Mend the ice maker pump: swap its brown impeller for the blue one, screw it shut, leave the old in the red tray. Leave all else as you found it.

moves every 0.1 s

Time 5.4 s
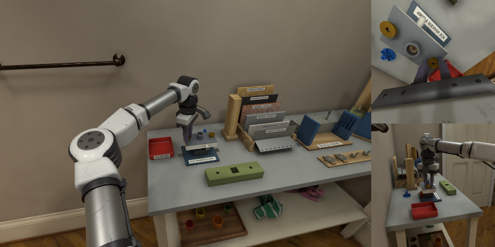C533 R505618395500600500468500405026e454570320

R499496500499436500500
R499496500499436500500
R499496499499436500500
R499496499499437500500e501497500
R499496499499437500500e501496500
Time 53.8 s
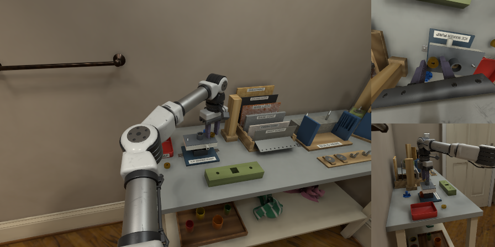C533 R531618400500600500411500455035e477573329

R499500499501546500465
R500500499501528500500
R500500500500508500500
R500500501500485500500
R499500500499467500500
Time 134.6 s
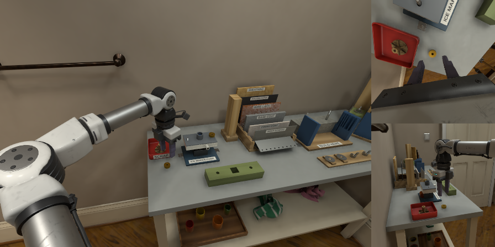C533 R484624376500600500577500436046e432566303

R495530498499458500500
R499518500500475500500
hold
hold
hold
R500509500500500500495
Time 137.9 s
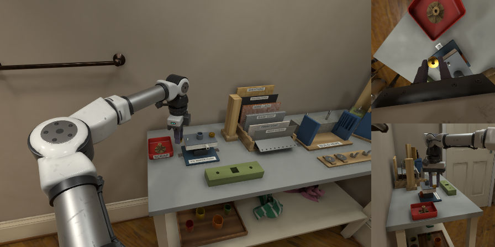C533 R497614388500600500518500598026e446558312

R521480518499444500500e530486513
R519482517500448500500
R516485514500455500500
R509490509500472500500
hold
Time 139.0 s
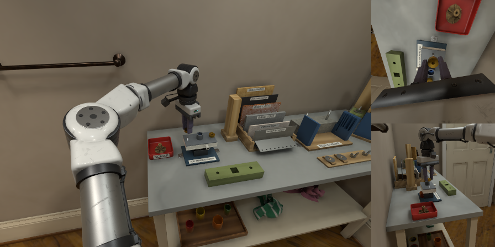C533 R504609395500600500446500584026e459553317

R501520501500492500500
R500518500500494500500
R501513500500497500500
R500510500
R500507500
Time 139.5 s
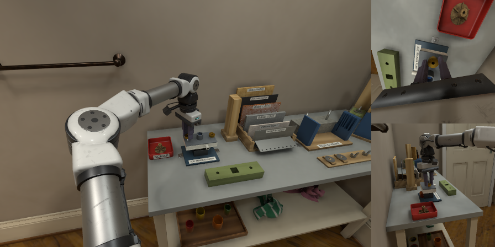C533 R504616395500600500440500580026e458556318

R500506500
hold
R500502500
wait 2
R500502500500512500500
R500502500500526500500
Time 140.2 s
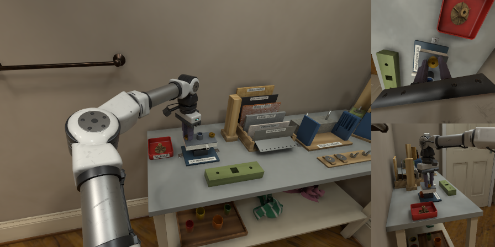C533 R504617395499600500444500583026e458556318

R500502500500543499500
R500502500500556499500
R500502500501563500500
R500502500501564500500
R500502500501564500500
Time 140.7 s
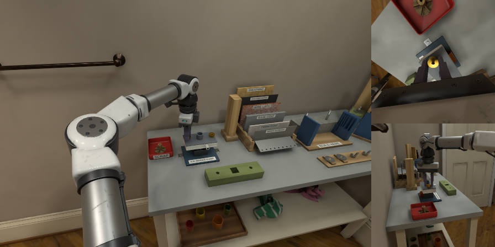C533 R504617395500600500531500595026e456561319

R500502500501565500500
R500502500501565500500
R500502499501565500500
R500502499500565499500
R500502499500565499500
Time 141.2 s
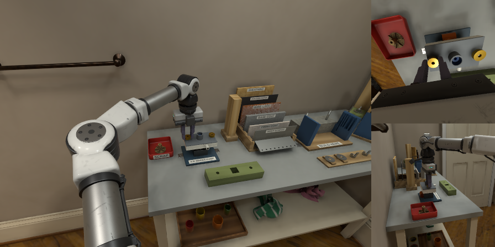C533 R504617395500600500599500516026e455565320

R500502499500564500500
R499502499500564500500
R499502499500565500500
R499502499500565500500
R499502499500565500500
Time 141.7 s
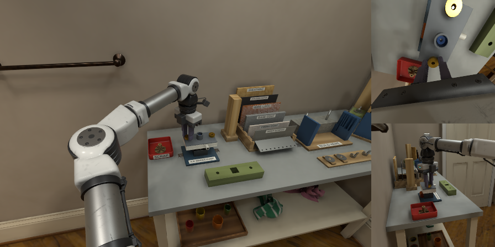C533 R505617395500600500559500419026e455568320

R499502499500564500500
R499502499500564500500
R499502499501565500500
R499502499501565500500
R499502499501565500500
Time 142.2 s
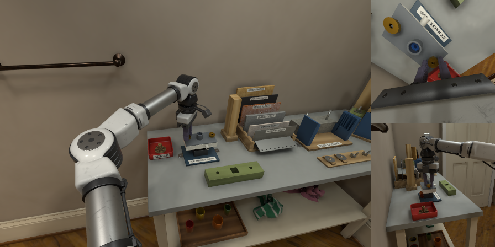C533 R505617395500600500455500411026e454571321

R499502499500564501500
R499502499501565501500
R499502499501565500500
R499502499500563500500
R499502499500552500500
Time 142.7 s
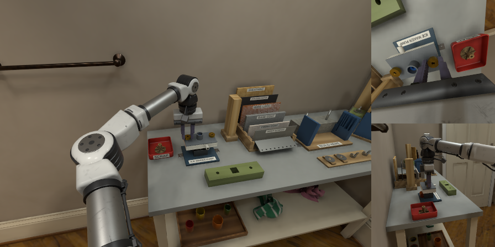C533 R505617395500600500400500499026e454573321

R499502499500539500500
R499502499500522500500
hold
hold
hold
R499502499499501500510
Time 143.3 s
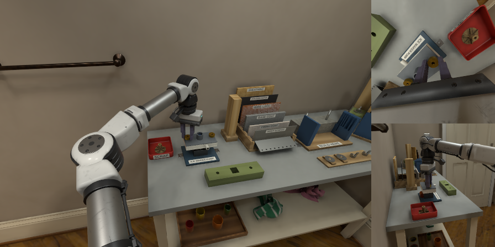C533 R505617395500600501406500534026e454573321

R499501499499499500509
R499501499499484500500
R499501499499465500500
R500501500499449500500
R500500500499440500500
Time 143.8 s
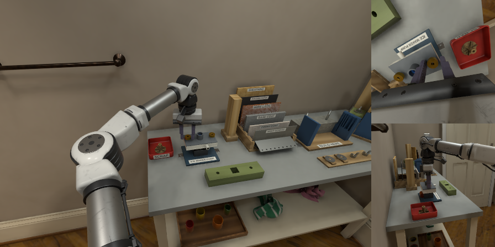C533 R504618395500600500400500495035e454573321

R500500500499436500500
R500500500500435500500
R500500500500435500500
R500500500499435500500e500500500
R500500500499435500500
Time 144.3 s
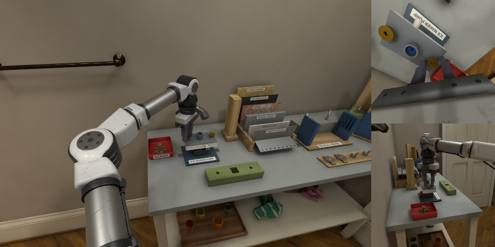C533 R504618395500600500460500408035e454571321

R500500500499435500500
R500500500499435500500
R500500500500435500500
R500500500500435500500
R500500500500435500500
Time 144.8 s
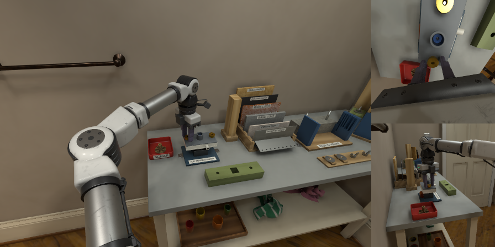C533 R504618395500600500565500424035e454569320

R500500500499435500500
R500500500499435500500
R500500500499435500500
R500500500500435500500
R499500500500435500500
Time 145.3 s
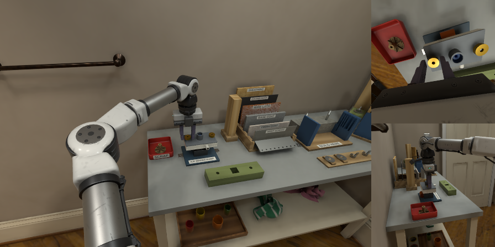C533 R504618395500600500597500526035e455565320

R500500500500435500500
R500500500499435500500
R500500500499437500500
R500500501499443500500
R500500500500452500465
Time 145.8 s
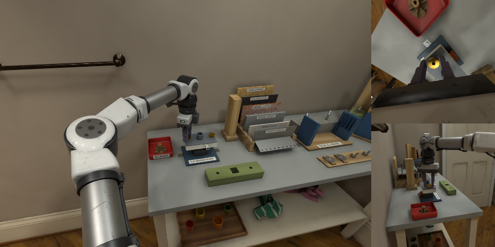C533 R504618395500600500523500597035e456561319

R500500500500471500500
R500500500500491500500
R500500500500516500500
R500500500500535500500
R500500499500551500500
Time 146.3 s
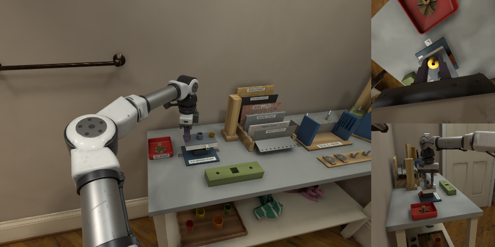C533 R504618395500600500519500598026e456561319

R500500499501560500500
R500500499501564500500
R500500498500565500500
R500500498500566500500
R500500498500566500500
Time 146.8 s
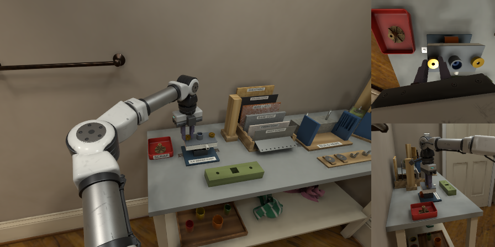C533 R504618395500600500595500531026e455565319

R499500498500566500500
R499500497500565500500
R498500497500565500500
R498500497500566500500
R498500498500566501500
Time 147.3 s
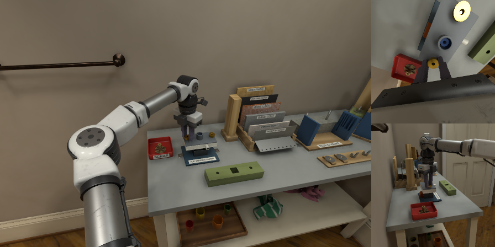C533 R505618395501600501569500427026e454568320

R497500498500565501500
R497500498500565501500
R497500498500565501500
R497500499501565501500
R497500499501565500500
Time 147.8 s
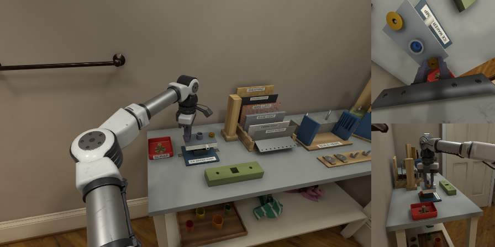C533 R505618395500600500465500406026e455571321

R497500499501566500500
R497500499501566500500
R497500500501565500500
R497500500501564500500
R497500500501558500500
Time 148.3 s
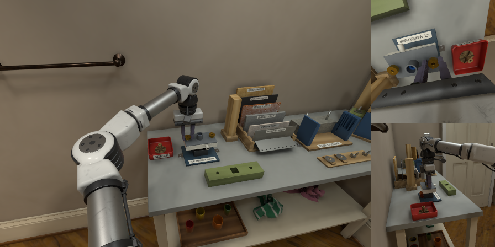C533 R505618395500600499400500490026e455573321

R498500500501548500500
R498500500501529500500
hold
hold
hold
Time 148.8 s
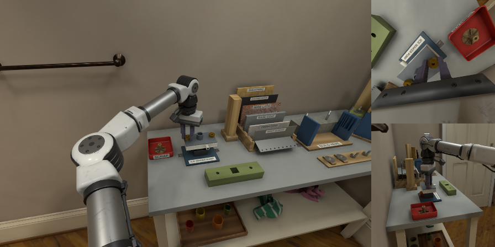C533 R505618395500600500406500535026e454574321

R498500500500501500510
R498500500500498500500
R499500500500484500500
R499500500500467500500
R498500500500450500500
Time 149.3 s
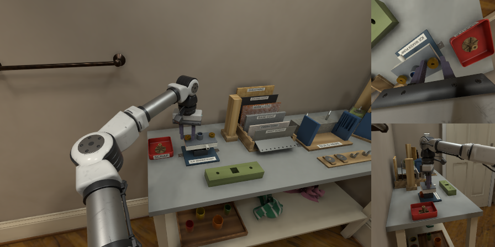C533 R504618395500600500400500507036e454573321

R499500500499440500500
R500500500499436500500
R501500501499435500500
R500500500500435500500
R500500500500435500500e500499500
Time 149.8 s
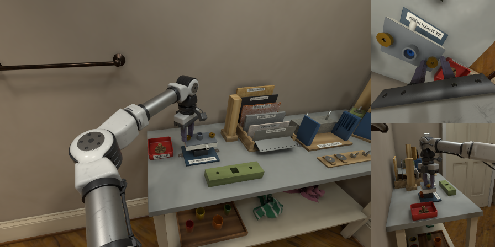C533 R504618395500600500449500414036e454571321

R500500500499435500500
R500500500499435500500
R500500500499435500500
R500500500500435500500
R500500500500435500500
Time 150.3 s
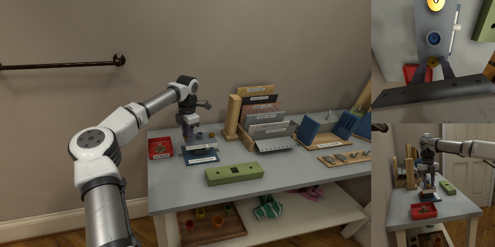C533 R504618395500600500555500417036e455569320

R500500500500435500500
R500499500499436500500
R500500500499435500500
R500500500500435500500
R500500500500435500500
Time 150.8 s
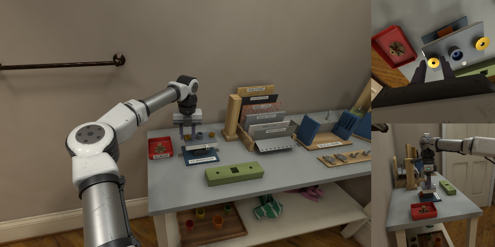C533 R504618395500600500599500513036e455566320

R500500500499435500500
R501500501499435500500
R500500500500435500500
R500500500500437500500
R500500500500443500500
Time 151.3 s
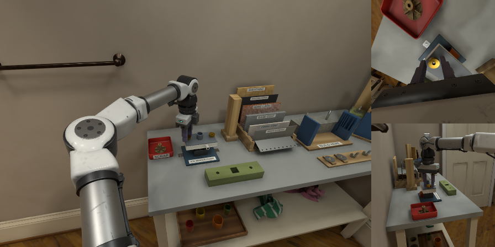C533 R504618395500600501533499594036e455561319

R500500500499454500465
R500500500499472500500
R500499500500492500500
R500500500500515500500
R500500499500534500500
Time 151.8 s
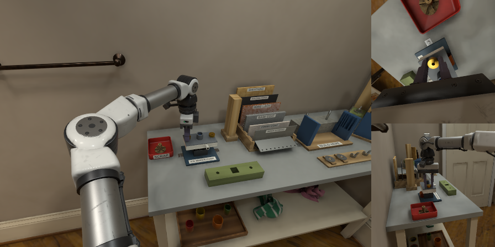C533 R504618395500600500513500599026e456560318

R500500499500550500500
R500500499501560500500
R500500499501565500500
R500500498501566500500
R500500498500566500500
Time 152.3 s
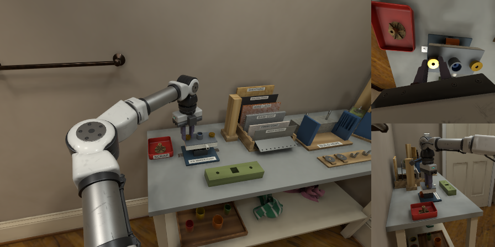C533 R504618395500600501592500540026e455563319

R499500498500566500500
R499500498500566500500
R499500497500566500500
R498500497500566500500
R498500497500566500500
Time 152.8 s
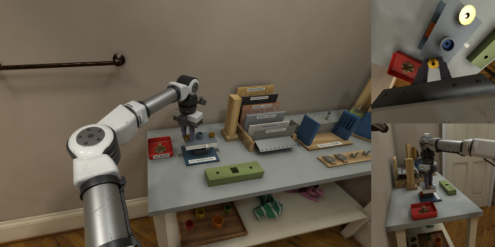C533 R505618395501600501576500435026e455567320

R498500498500566501500
R497500498500566501500
R497500498500566501500
R497500498500566501500
R497500499501566501500
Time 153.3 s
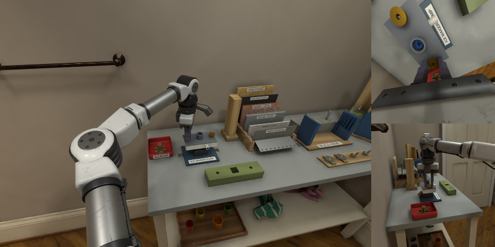C533 R505618395501600500474500403026e455570321

R497500499501566501500
R497500499501566501500
R497500499501566500500
R497500500501566500500
R497500500501565500500
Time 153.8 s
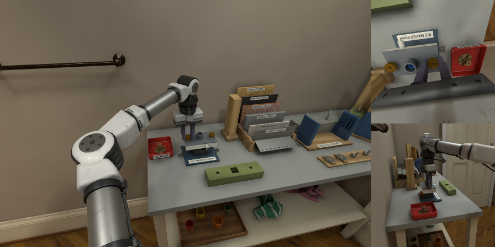C533 R505618395500600499402500481026e455572321

R498500500501557500500
R498500500501547500500
R498500500501528500500
R498500500501512500500
hold
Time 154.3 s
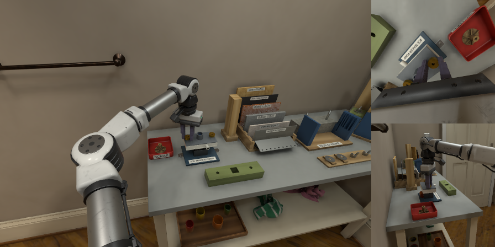C533 R505618395500600500406500534026e454573321

R498500500500501500500
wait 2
R499500500500501500510
R499499500500498500509
R499499500500483500500
R498499500500465500500
R499500500499449500500
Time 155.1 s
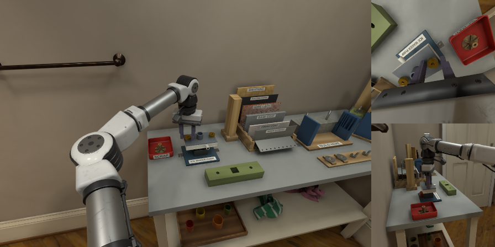C533 R504618395500600500401500513036e454573321

R500501500499440500500
R501500500499436500500
R500499500500435500500e500499500
R500500500500435500500
R500501500500435500500
